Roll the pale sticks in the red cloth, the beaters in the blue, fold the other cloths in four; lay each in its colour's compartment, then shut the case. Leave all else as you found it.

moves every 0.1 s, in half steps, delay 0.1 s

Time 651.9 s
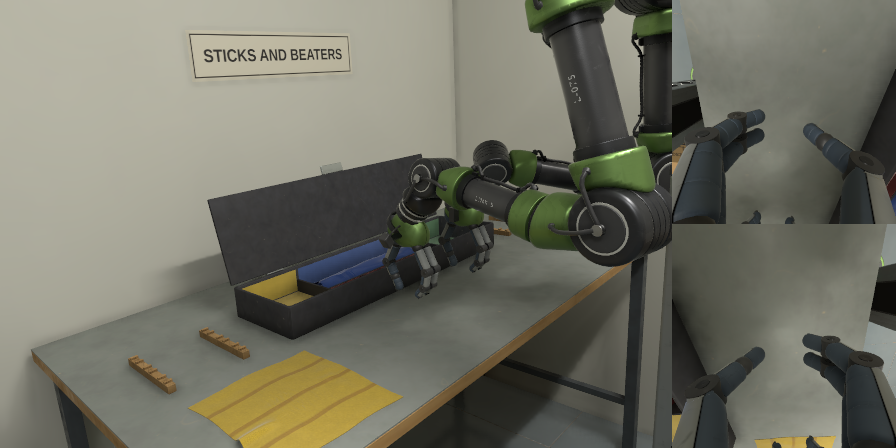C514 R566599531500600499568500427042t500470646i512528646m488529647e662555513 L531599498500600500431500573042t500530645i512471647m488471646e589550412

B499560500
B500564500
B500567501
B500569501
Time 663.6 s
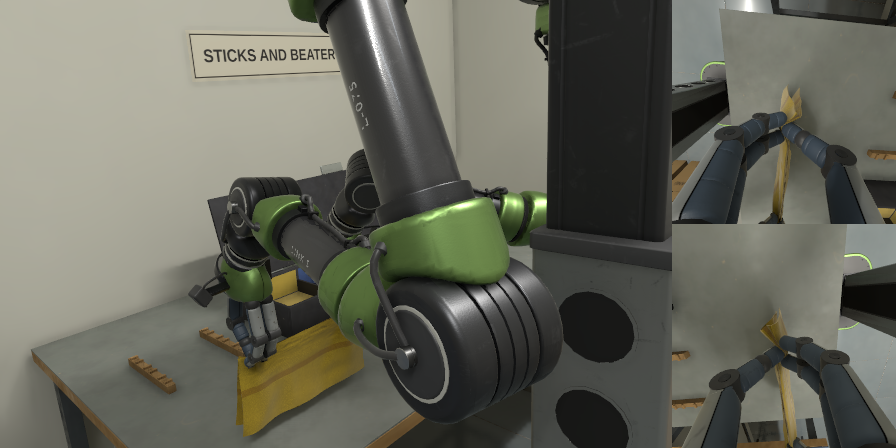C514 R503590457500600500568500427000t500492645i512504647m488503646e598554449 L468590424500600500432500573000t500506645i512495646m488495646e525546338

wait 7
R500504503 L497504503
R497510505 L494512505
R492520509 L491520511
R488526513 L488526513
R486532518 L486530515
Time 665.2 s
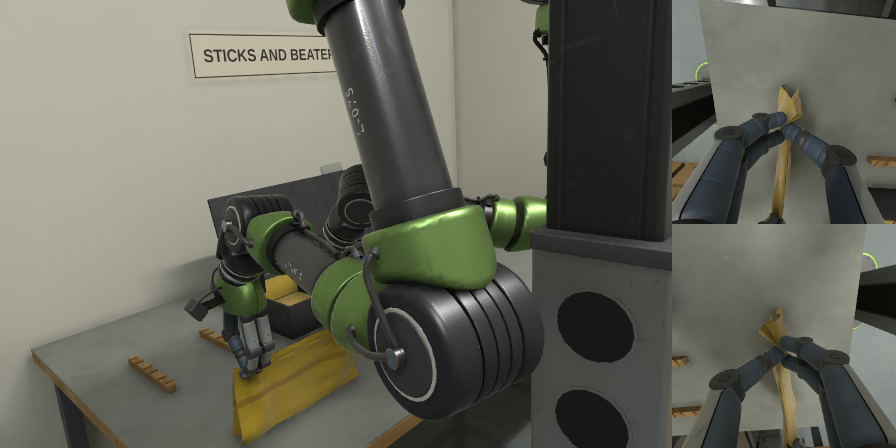C514 R500597461501600500568500427000t500492645i512504647m488503646e596555449 L465597428500600500432500573000t500506645i512495646m488495646e523548343

R480528523 L479526524
R479526524 L479526521
R479526524 L479526521
R479526524 L479526521
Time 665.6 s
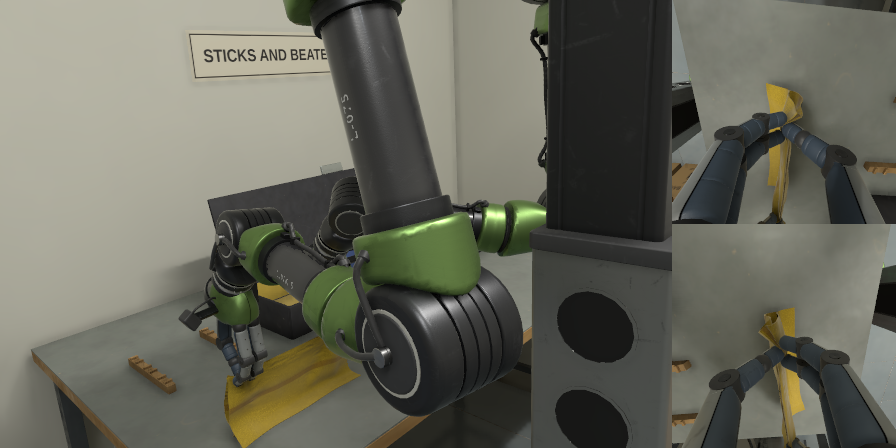C514 R496602465501600500568500427000t500492645i512504647m488503646e593555448 L461602432500600500432500573000t500506645i512495646m488495646e520550347

R480526523 L480526523
R480524523 L480526523
R480524523 L480524523
R480524523 L479524521
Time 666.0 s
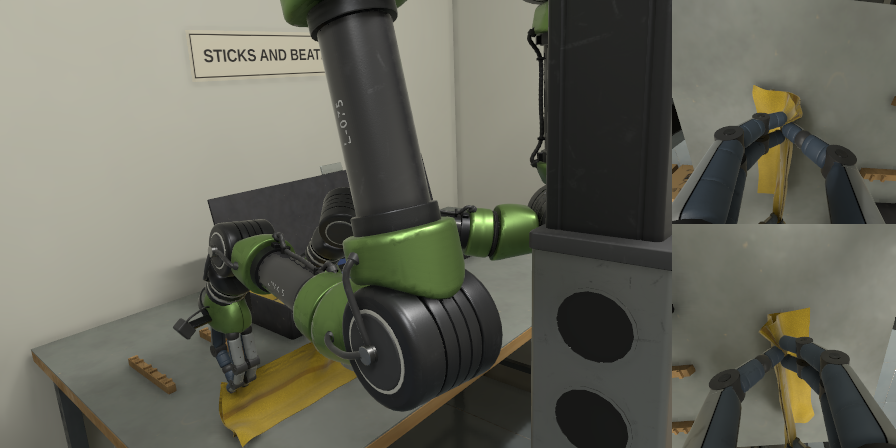C514 R492606469501600500568500427000t500492645i512504647m488503646e589555448 L457606436500600500432500573000t500506645i512495646m488495646e518552352

R480524523 L479522521
R480522523 L479522521
R480522523 L480522523
R480522523 L480522523
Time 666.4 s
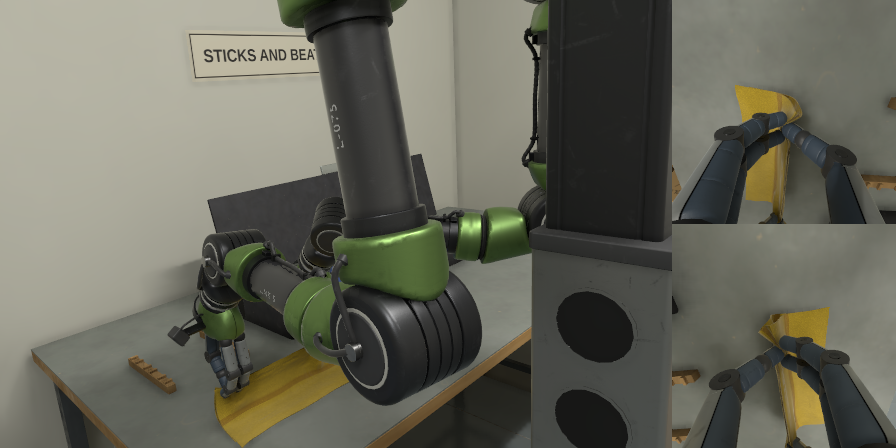C514 R488611473501600500568500427000t500492645i512504647m488503646e584556448 L453611441500600500432500573000t500506645i512495646m488495646e514554358

R480522523 L479522521
R480522523 L479520521
R480522523 L479520521
R480520523 L480520523
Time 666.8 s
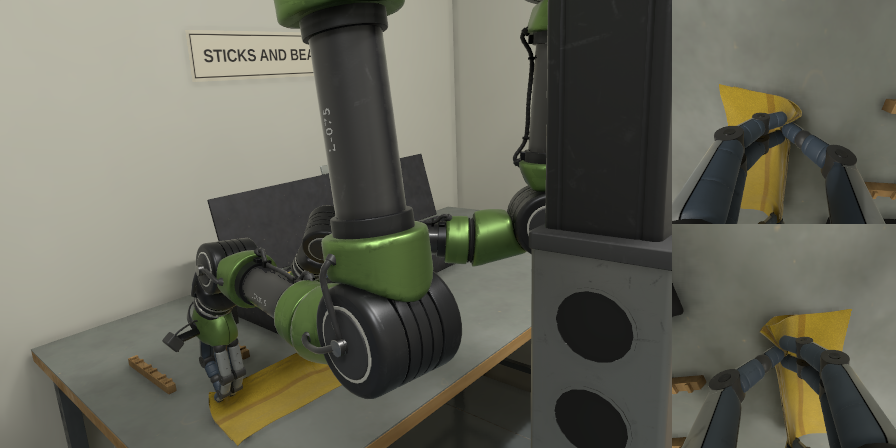C514 R484615477501600500568500427000t500492645i512504647m488503646e580555449 L449615445500600500432500573000t500506645i512495646m488495646e511555362

R483520523 L480522520
R482518522 L480518520
R485516519 L483516517
R489512515 L486510515
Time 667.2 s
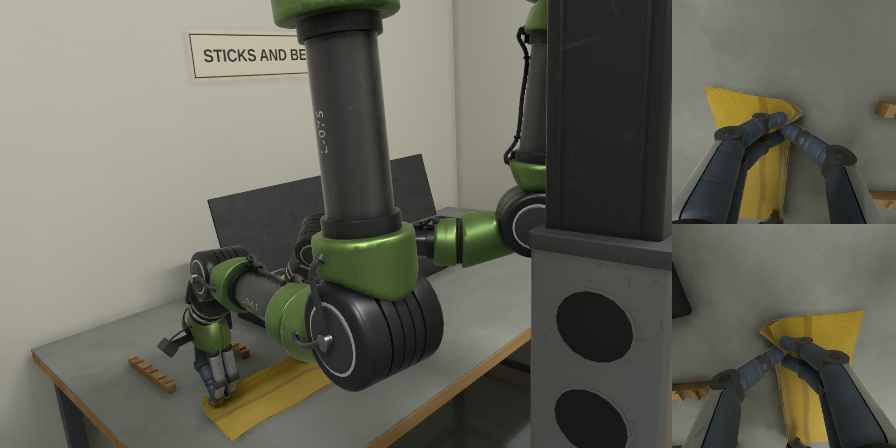C514 R481618481501600500568500427000t500492645i512504647m488503646e577555450 L446618448500600500432500573000t500506645i512495646m488495646e509555366

R491508511 L492508509
R497506505 L497504505
hold
L500500500
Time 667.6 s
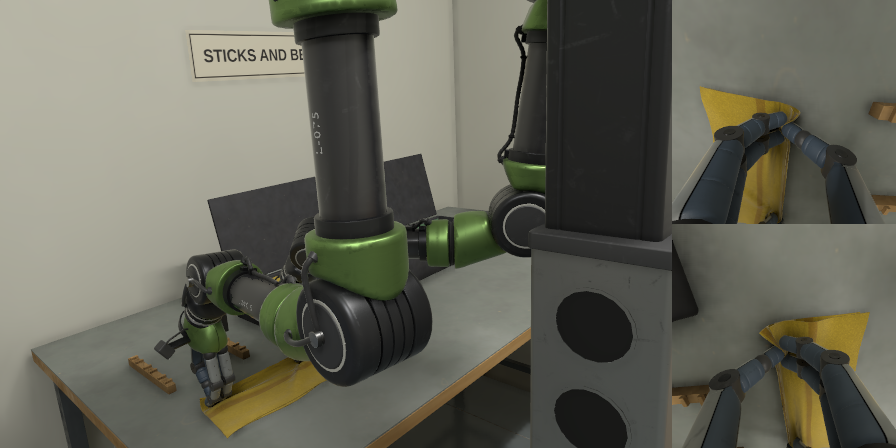C514 R479620483500600500568500427000t500492645i512504647m488503646e574555451 L444620450500600500432500573000t500506645i512495646m488495646e507555368

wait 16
Rt500525484i500480488m500482489 L500500500500498500500t500475484i500518490m500520489
R501500501t500512492i500493494m500494495 Lt500489493i500507496m500508495
R498500504t500495499i500509499m500510499 L497500503500496500500t500507499i500492500m500492499
R497500505t500487501i500516501m500516501 L496498504t500514501i500486501m500486500
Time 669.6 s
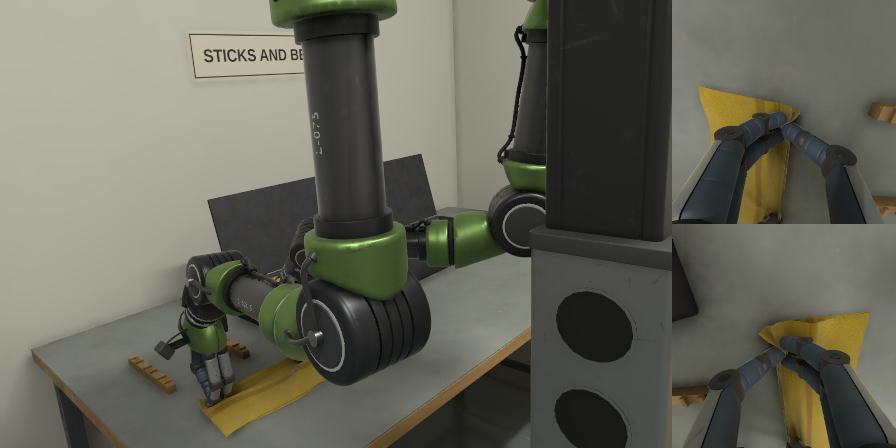C514 R479620483500600500568500427000t500492644i512505646m488504645e574555451 L444620450500600500431500573000t500507644i512494646m488494646e507555369

R494500508t500485502i500517501m500518501 L494498505500496500500t500516502i500484502m500484501
R493498507t500490502i500511501m500512502 L494498508t500511501i500490501m500489501
R491498508m500504501 L494500508500496500500t500504500i500496500m500496500
R491498508i500501500 L494500508
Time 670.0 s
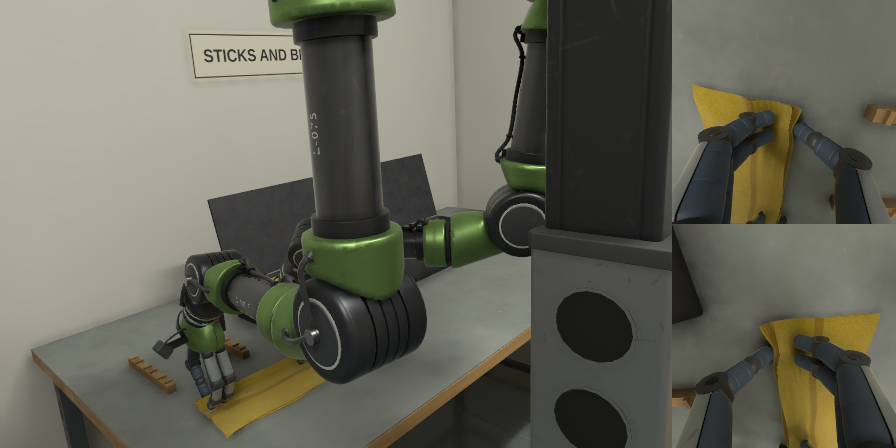C514 R477621484501600500568500427025t500478645i512520646m488521646e572555451 L442620452500600500430500571025t500522645i512480647m488480646e506555370

R492498509t500501500i500499500m500499500 L494500508500496500500
R494498508t500501500 L492498509
R494498508 L492498509
R492500509 L492498509500498500500
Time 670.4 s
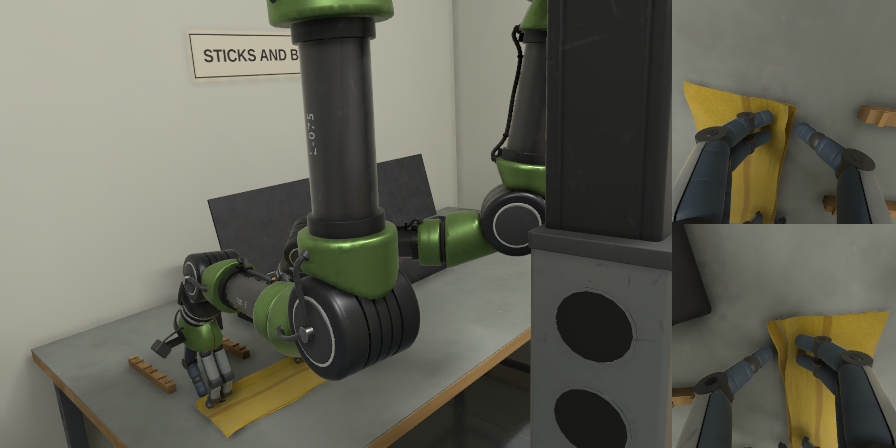C514 R476620486500600500568500427024t500479646i512520646m488520647e571555452 L441621453500600500428500570025t500522645i512480646m488480646e505556371

R492500509 L494500508500496500500
R492500509 L492498509
R494498508 L492498509500496500500
R494498508 L492498509
